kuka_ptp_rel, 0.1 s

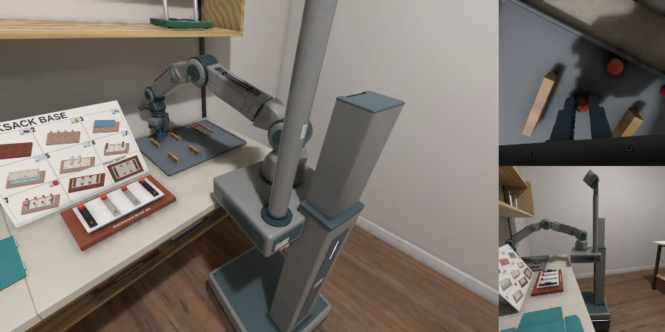R joints -21 66 -3 57 4 57 -23, 698 222 22, -1 0 -100, 65 -76 -1, 16. Torso joints 552. Base. Camera -375 513 593, 64 -53 -56, -59 -80 8

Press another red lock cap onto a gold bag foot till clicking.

PTP_REL {A1 -0.54, A2 -2.31, A3 -0.01, A4 2.56, A5 -0.07, A6 -0.21, A7 0.44}
GRIP(0.0)
